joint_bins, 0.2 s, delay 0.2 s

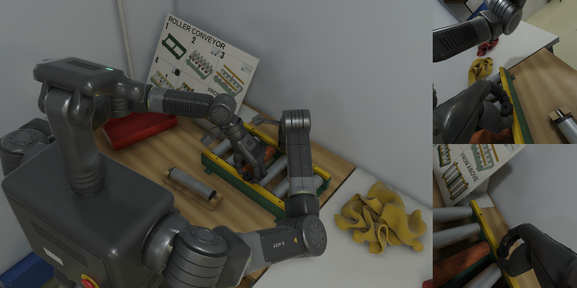R joints 56 23 -39 80 41 -75 10, 620 -144 82, 0 0 -100, 92 39 0, 20, tips 15 30 123, 24 65 125, 6 64 125, -10 40 60, -21 39 54. L joints 79 12 -84 83 91 -58 -26, 446 -111 82, 0 1 -100, 3 100 1, 32, tips 14 -24 125, 24 -70 125, 7 -71 125, -10 -41 58, -22 -40 52. Torso joints 276. Base. Camera -247 -435 1026, 58 36 -73, 54 -84 1

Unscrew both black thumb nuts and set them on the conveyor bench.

147 119 123 82 172 109 37 15 128 128 128 128 128 128 128 128 128 128 129 127 128 128 127 133 100 129 78 144 80 48 57 129 123 128 128 132 128 128 132 128 128 128 130 128 128 130 128 128 128 128
